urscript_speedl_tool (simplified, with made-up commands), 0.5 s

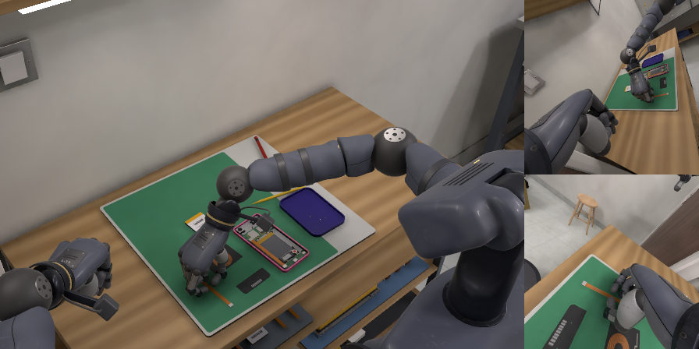R -81 992 780, 8 99 -10, -72 -1 -70, 2, tips 17 34 106, 18 60 108, 6 43 73, -10 41 64, -22 40 58. L -233 796 634, 8 96 28, -23 29 -93, 0, tips 21 -44 80, 17 -48 125, 6 -44 74, -10 -40 66, -22 -39 60. Base. Camera 1796, 2 66 75, 100 -2 0

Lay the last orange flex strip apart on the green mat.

right: speedl(in_tool([0.003, 0.001, -0.025, 0.00, 0.00, 0.00]), a=5)
right: rq_move(250)
right: set_thumb([0.000, 0.000, 0.000])
right: set_index([0.000, 0.000, 0.000])
right: set_middle([0.000, 0.000, 0.000])
right: set_ring([0.000, -0.002, 0.003])
right: set_little([0.001, -0.001, 0.002])
left: speedl(in_tool([0.000, 0.000, 0.000, 0.00, 0.00, 0.00]), a=5)
left: rq_move(255)
left: set_thumb([0.000, 0.000, 0.000])
left: set_index([0.000, 0.000, 0.000])
left: set_middle([0.000, 0.000, 0.000])
left: set_ring([0.000, 0.000, 0.000])
left: set_little([0.000, 0.000, 0.000])
set_base([0.000, 0.000, 0.000])
